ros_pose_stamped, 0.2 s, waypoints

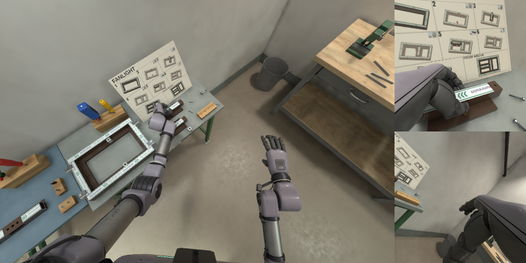R 402 -292 197, 61 -5 -79, 79 14 60, 96, tips 15 -12 123, 26 105 124, 5 106 125, -16 106 122, -40 102 103. L 657 218 42, 40 -39 -83, -70 -72 -1, 27, tips 15 -26 124, 22 -68 125, 5 -69 125, -13 -68 122, -32 -68 110. Base. Camera 216 4 845, 36 3 -93, 8 -100 0
right_pose: {position: {x: 0.4021, y: -0.2918, z: 0.1966}, orientation: {x: 0.628, y: 0.707, z: 0.194, w: 0.261}}
right_gripper: {position: 0.0960}
right_thumb: {thumb_x: 0.0150, thumb_y: -0.0121, thumb_z: 0.1231}
right_index: {index_x: 0.0259, index_y: 0.1054, index_z: 0.1244}
right_middle: {middle_x: 0.0050, middle_y: 0.1063, middle_z: 0.1253}
right_ring: {ring_x: -0.0161, ring_y: 0.1062, ring_z: 0.1217}
right_little: {little_x: -0.0397, little_y: 0.1020, little_z: 0.1032}
left_pose: {position: {x: 0.6574, y: 0.2180, z: 0.0415}, orientation: {x: 0.886, y: -0.361, z: 0.271, w: 0.107}}
left_gripper: {position: 0.0271}
left_thumb: {thumb_x: 0.0150, thumb_y: -0.0264, thumb_z: 0.1242}
left_index: {index_x: 0.0224, index_y: -0.0680, index_z: 0.1252}
left_middle: {middle_x: 0.0050, middle_y: -0.0689, middle_z: 0.1250}
left_ring: {ring_x: -0.0126, ring_y: -0.0679, ring_z: 0.1220}
left_little: {little_x: -0.0324, little_y: -0.0679, little_z: 0.1096}
base: {forward: 0.0000, left: 0.0000, turn_left: 0.000}

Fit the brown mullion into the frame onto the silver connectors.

left_pose: {position: {x: 0.6574, y: 0.2179, z: 0.0415}, orientation: {x: 0.886, y: -0.361, z: 0.271, w: 0.107}}
left_gripper: {position: 0.0091}
left_thumb: {thumb_x: 0.0200, thumb_y: -0.0654, thumb_z: 0.1062}
left_index: {index_x: 0.0203, index_y: -0.0470, index_z: 0.1182}
left_middle: {middle_x: 0.0050, middle_y: -0.0579, middle_z: 0.1210}
left_ring: {ring_x: -0.0116, ring_y: -0.0609, ring_z: 0.1200}
left_little: {little_x: -0.0324, little_y: -0.0649, little_z: 0.1086}
base: {forward: 0.0001, left: -0.0002, turn_left: 0.000}
